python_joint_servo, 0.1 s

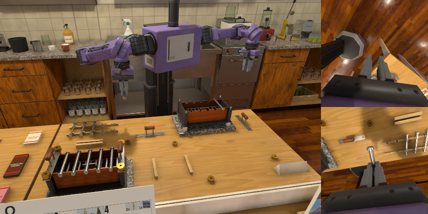R joints 110 120 86 139 42 136 -8, 268 -435 211, -1 -1 -100, -41 -91 1, 9. L joints 107 88 83 131 -42 -121 -2, 370 331 213, 0 0 -100, 100 6 0, 18. Torso joints 752. Base. Camera 1112 -771 636, -73 47 -49, 54 84 0
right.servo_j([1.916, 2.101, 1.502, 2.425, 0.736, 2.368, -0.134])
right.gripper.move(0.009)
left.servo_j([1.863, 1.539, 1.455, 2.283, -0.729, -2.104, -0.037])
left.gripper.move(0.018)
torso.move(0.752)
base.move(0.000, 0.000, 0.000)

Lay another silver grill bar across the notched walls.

right.servo_j([2.049, 1.855, 1.367, 2.457, 0.829, 2.329, 0.184])
right.gripper.move(0.000)
left.servo_j([1.863, 1.540, 1.455, 2.282, -0.730, -2.103, -0.039])
